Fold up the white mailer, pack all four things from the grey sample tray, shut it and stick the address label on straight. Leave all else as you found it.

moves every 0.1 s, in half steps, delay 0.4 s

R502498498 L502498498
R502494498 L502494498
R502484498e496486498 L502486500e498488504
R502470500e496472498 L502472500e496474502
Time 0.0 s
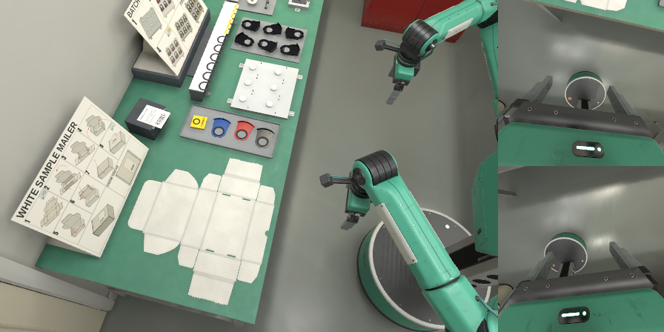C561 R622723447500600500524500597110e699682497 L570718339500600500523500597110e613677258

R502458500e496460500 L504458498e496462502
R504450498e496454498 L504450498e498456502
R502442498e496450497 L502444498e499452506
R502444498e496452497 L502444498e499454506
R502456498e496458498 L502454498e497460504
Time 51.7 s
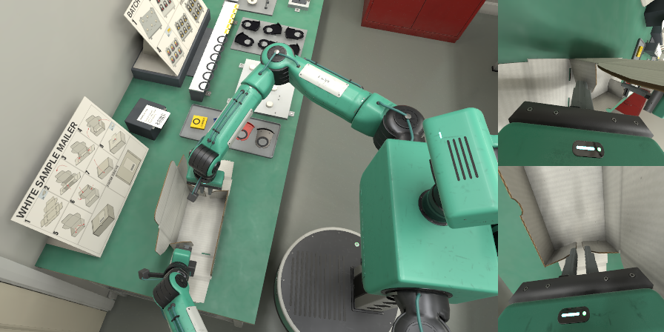C561 R469771373494600500402494517015e526696446 L454775327499572569522433571000e504718213

hold
hold
L500502502
L502502500500500498500
L513500488500500486500
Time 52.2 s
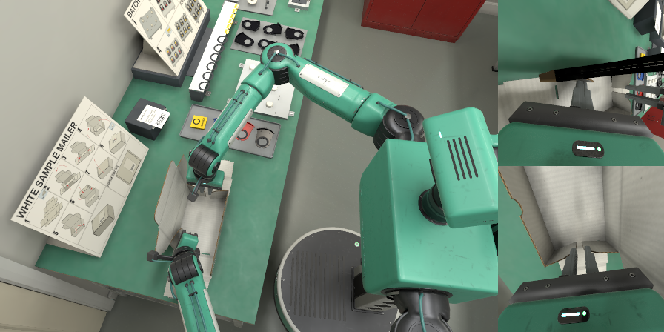C561 R469771373494600500402494517015e526696446 L450775336478571566539444573000e500714218

L523500473501500474500
L522500467504502467500
L516500466506504465500
L508498467508504465500
L504498467508502467500
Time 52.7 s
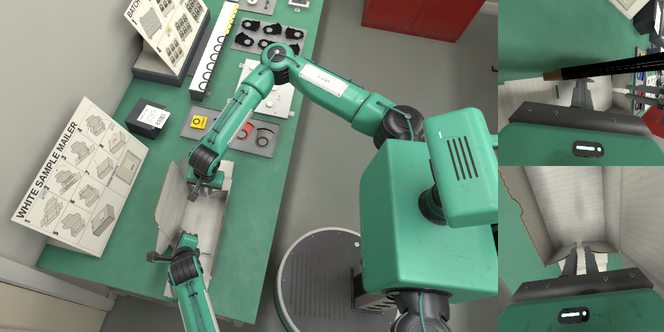C561 R469771373494600500402494517015e526696446 L452775334482572567535441573000e501714216

L498500470508502467500
L496502468510502467500
L501500458510500467500e511516491
L512502446507500471500e515506478
L522500451493498491500
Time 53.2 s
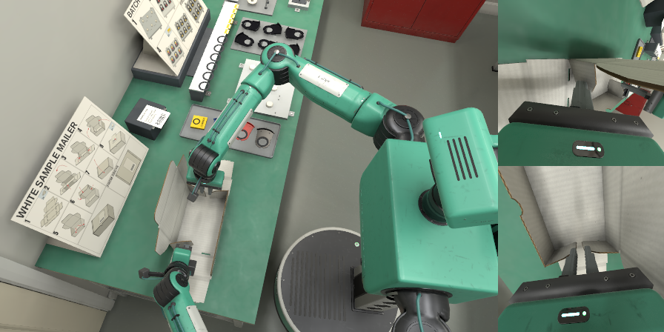C561 R469771373494600500402494517016e526696446 L454774326503571570519430569000e504718212

L532504462479500511500
L536504467470500522500
L536504467469500524500
L536502467471498524500
L534502468471500524500
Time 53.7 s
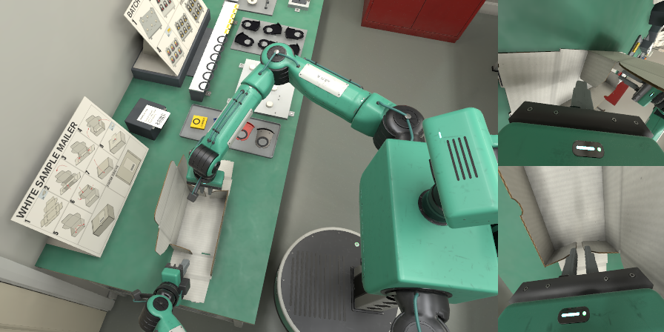C561 R469771373494600500402494517015e526696446 L457775313518567572503426568000e508718205

L534502468471500524500
L539500469471500524500e506460483
L556500477474500519500e506466485
L568500494480500517500e505480489
L556500531489500509500e484498520
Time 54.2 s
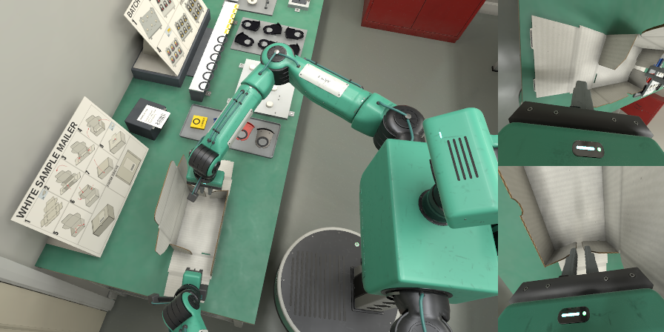C561 R469771373494600500402494517015e526696446 L467775304501585552516449584000e511706197

L530500563e467508542
L488500554503500492500e469508542
L459498529508500483500
L446496519509502475500
L449496526507502473500
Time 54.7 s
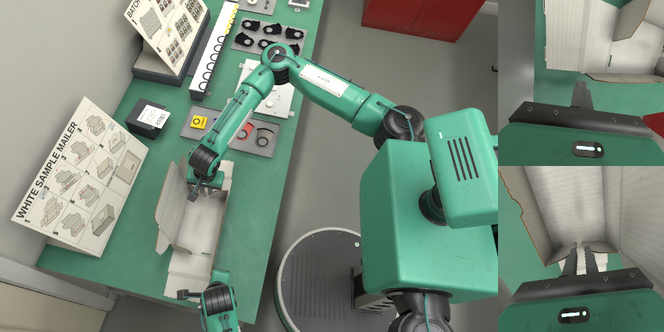C561 R469771373494600500402494517016e526696446 L480775304488592537522466591000e509702199

L457496542503500473500
L468498550499500476500
L481498559498500480500
L493500561496500482500
L511500561e476502553
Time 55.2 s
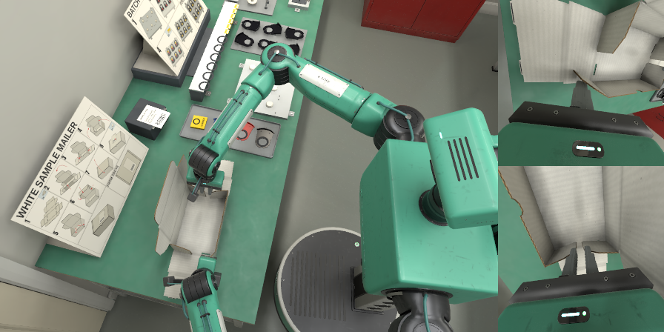C561 R469771373494600500402494517015e526696446 L472775311503591542517458589000e505704205

L525502557500500496500e483498540
L536502546
L534502530
L504500502
L471500473
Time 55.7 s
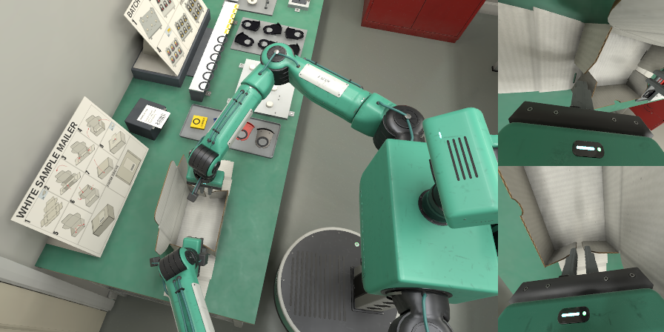C561 R469771373494600500402494517015e526696446 L468775325518590540509458590000e497707221

L459500447500500504500
L471500431501500508500
L487494423501500512500e530486432
L495490428500500516510e532478432
L492484455492498519507
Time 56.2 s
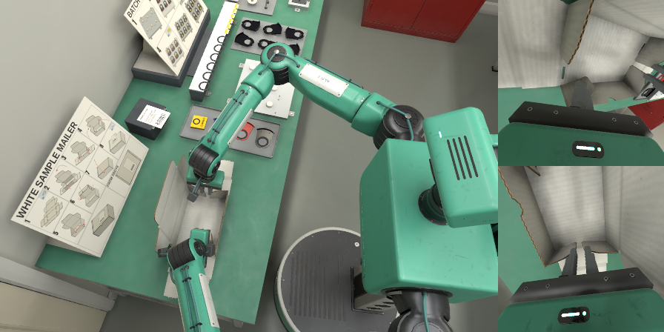C561 R469771373494600500402494517016e526696446 L471775329518590540510458590000e496706223

L486478488483496522500
L483474506477496523505
L481474508477496525509
L482474504477496525500
L482472504477496525504
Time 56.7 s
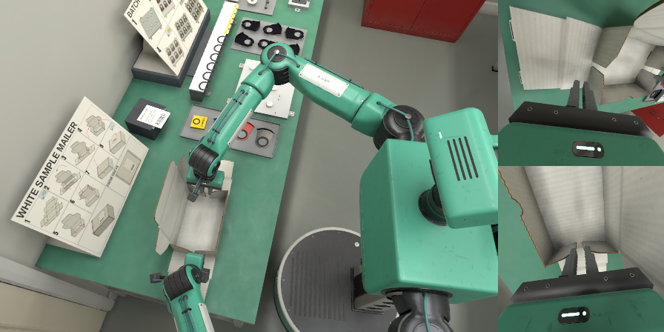C561 R469771373494600500402494517016e526696446 L466772311505592538514461591004e502701210

L482474504477496523500
L483474508477496523514
L485480524480498521500
L487488544484498516509e474480568
L490500552e477486563
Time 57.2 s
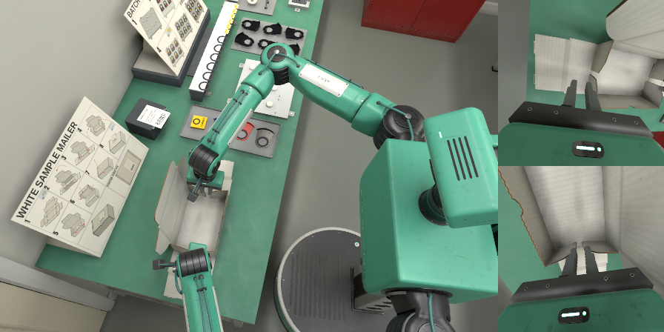C561 R469771373494600500402494517015e526696446 L462765312483597519517484597017e498691217

L494506547496500502500e484496550
L497506529e491504529
L499500512e497508508
Le500506498
hold
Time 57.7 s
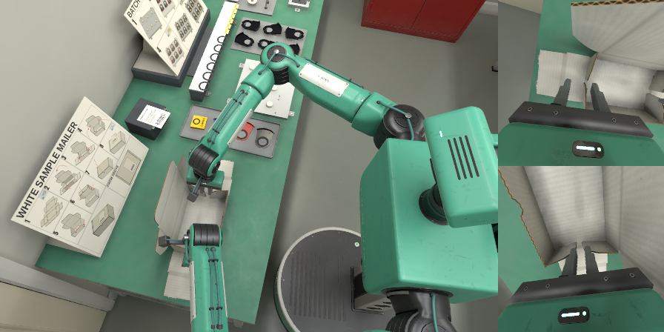C561 R469771373494600500402494517015e526696446 L459762321470595506516499599040e493686231

hold
hold
hold
L498502502
L496502502
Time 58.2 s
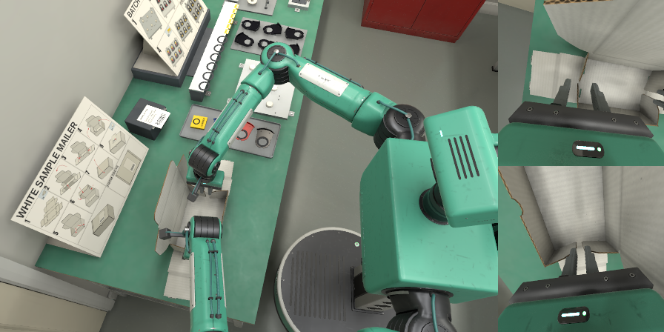C561 R469771373494600500402494517015e526695446 L459762323470595506516499599040e492687232

hold
hold
hold
L498528504
L498556504500500500497
L498572502e497534510
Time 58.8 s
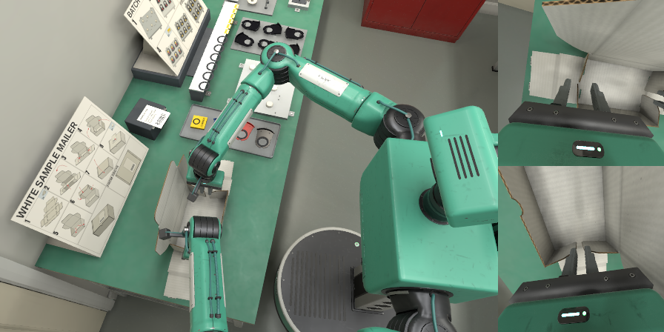C561 R469771373494600500402494517015e526695446 L458763323470595506516499599040e492688232

L498566502500500500492
L500552504
L500534504500500500487
L500526504
L500520504
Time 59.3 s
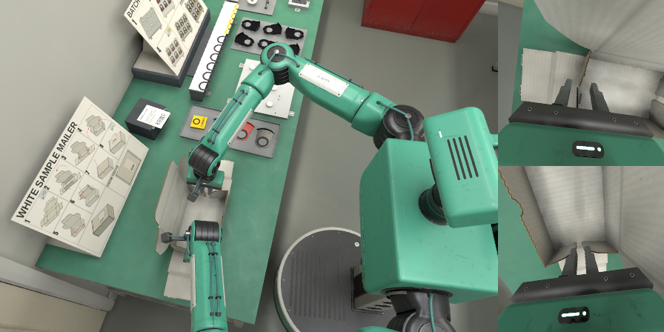C561 R469771373494600500402494517015e526696446 L458775323470595506516499599029e492694234

L500514504
hold
hold
L500500502500500500484
hold
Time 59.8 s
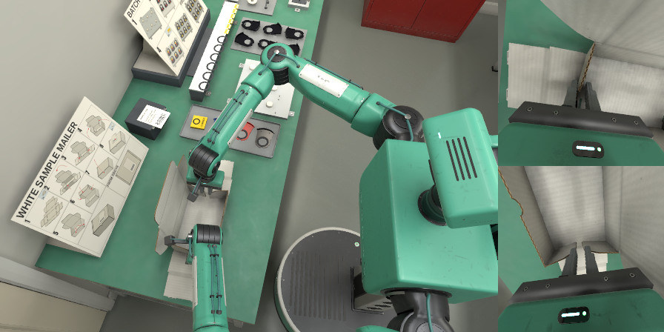C561 R469771373494600500402494517015e526696446 L458782324470595506516499599016e491698235

hold
L498502502
hold
L498506500
L498510500
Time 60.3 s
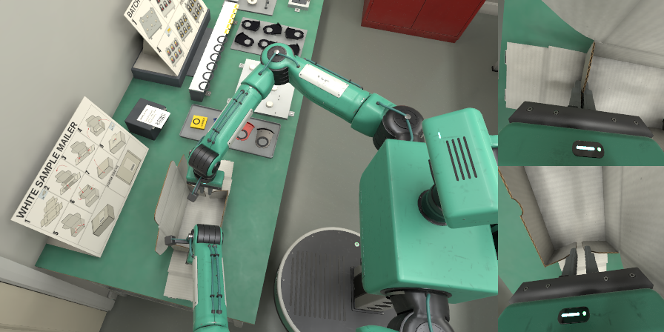C561 R469771373494600500402494517015e526696446 L458782324470595506516499599003e491698236

L498516500
L498522500
L498524500
hold
hold
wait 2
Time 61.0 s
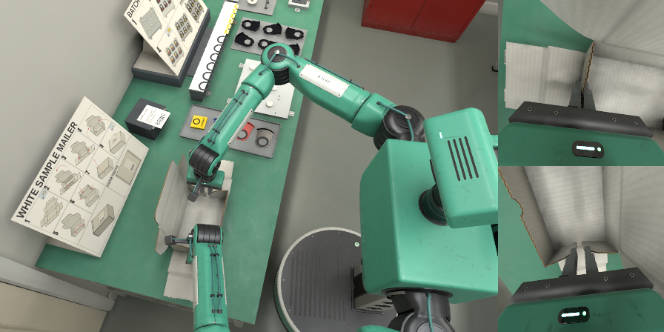C561 R469771373493600500402493517014e526696446 L458782324470595506516499599003e491699236

hold
R501518488501500492511
R500510470500500486525
R500510464501500488500e473504463
R499516478503500494529e480500472
R499514478
R500516484502500498528
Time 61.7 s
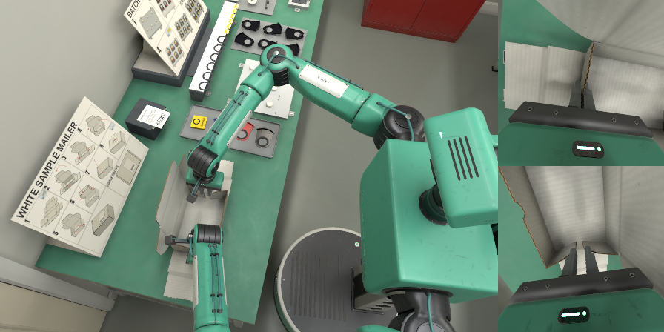C561 R468770369497600499401497516031e523697443 L458782325470595506516499599003e492699236

R500514482 L500520498
R501512488502500498519
R499506492
R502498496500500500490
R502480502500500500490
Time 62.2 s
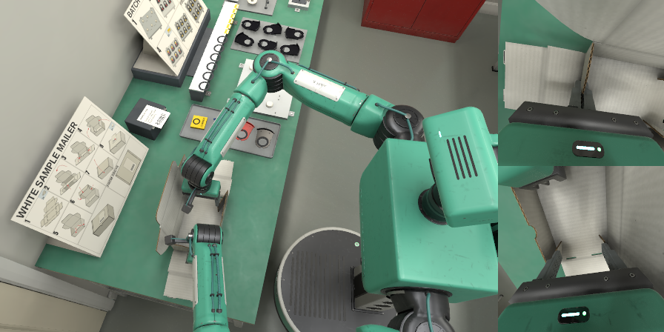C561 R467771363500600499401500516085e519697438 L458782325470595506517499599003e491699236

R503462512500504500490
R506466530500516500477
R508480547500528500470
R511486557500536500500
R511486557500538500493
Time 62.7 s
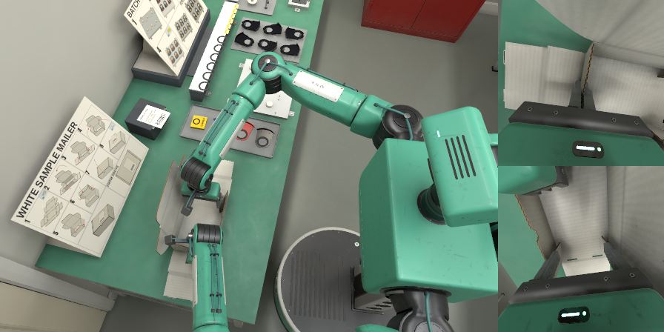C561 R468768363500600500401500517088e519695438 L458782325470595506517499599003e491699236

R511488555500538500500e531488539
R509492555500538500493
R511496555500540500500
R510502553500540498493
R510508547500538498500
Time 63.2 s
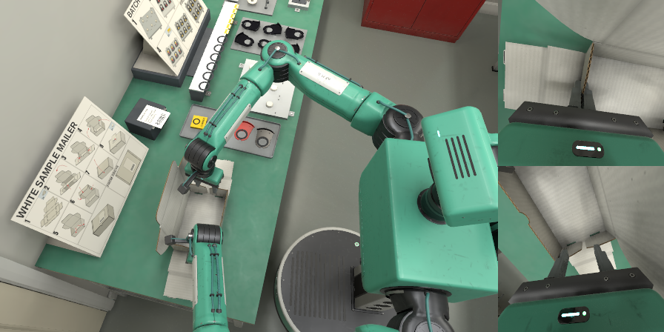C561 R470764377500600500411500546051e527693449 L458782325470595506517499599003e492699236

R507512543500538500493
R509516543500538500500
R509518543500538500492
R509518543500538500500e525502521
R509518541500538500493
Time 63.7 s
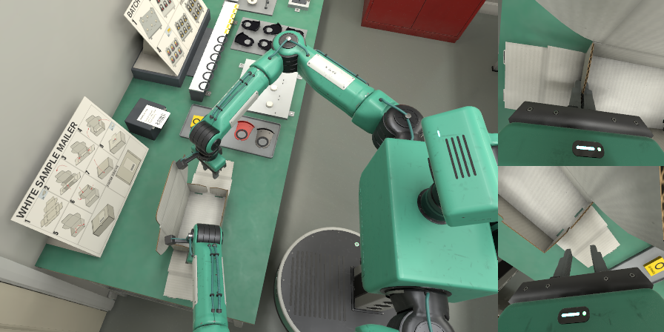C561 R473764390500600499432500574030e536693457 L458782325470595506517499599003e492699236

R509518541502538500500
R509518541500538498494
R507518543500538500500
R507520543500538500493
R510526545500538500500
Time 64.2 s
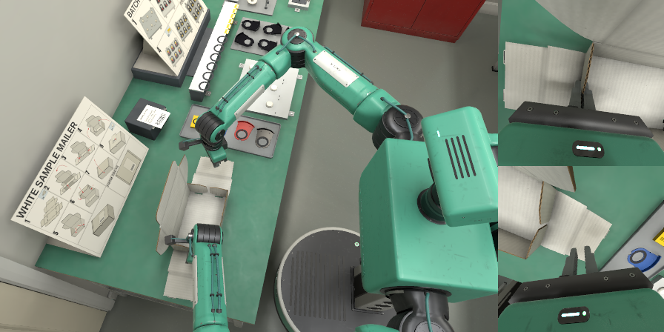C561 R475769400500600499458500591015e541694462 L458782325470595506517499599003e492699236

R509534543500536500500
R506548535500524500500e513514506
R505554524500510500500e502514500
R501546512
R502534504
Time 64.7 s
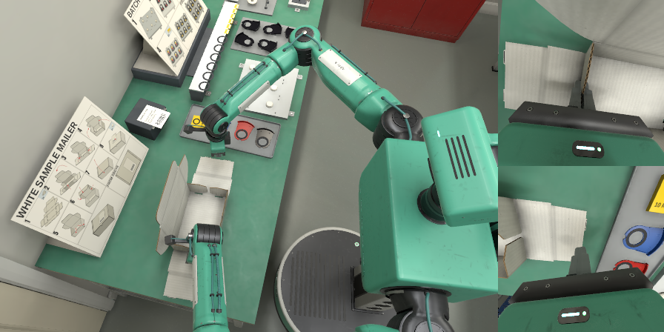C561 R478774412500600499491501600000e549697467 L458782325470595506517499599003e492699236

R500516498
R500510498
hold
hold
R499504494
